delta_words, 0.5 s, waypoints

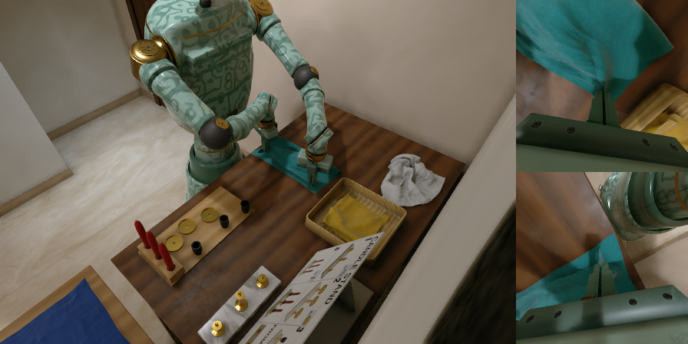R 10 860 966, -1 100 1, -49 -2 87, 2. L 174 862 788, 0 100 1, 93 1 -38, 2. Base. Camera 897, -2 72 69, 100 2 0

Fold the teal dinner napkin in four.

R left 9 down 16 near 8 tipaway 0 open 1 L left 10 down 16 near 8 ccw 3 open 1 B500500500
